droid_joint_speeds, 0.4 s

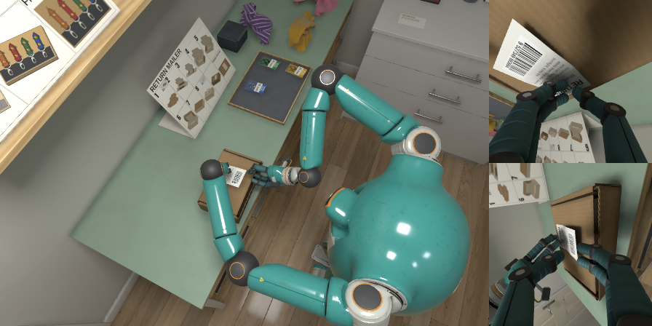R joints 107 40 -105 130 31 -84 -51, 463 -39 983, 81 8 -58, -58 5 -81, 18, tips 0 -18 145, 12 17 146, -12 17 146. L joints 79 27 -52 68 72 -77 -82, 596 -7 946, 21 -33 -92, 69 72 -10, 5, tips 0 11 145, 12 -12 147, -12 -10 146. Torso joints 484. Base. Camera 239 362 2032, 24 -37 -90, -90 -44 -5

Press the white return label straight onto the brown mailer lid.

[-0.07, 0.47, 0.27, 0.22, 0.32, 0.21, 0.28, 0.83, 0.000, -0.007, 0.000, 0.000, 0.005, 0.000, 0.000, 0.005, 0.000, 0.03, 0.05, 0.00, 0.40, -0.16, -0.17, 0.71, 0.97, 0.000, 0.000, 0.000, 0.000, -0.007, -0.002, 0.000, 0.000, 0.000, 0.001, 0.000, 0.000, 0.000]
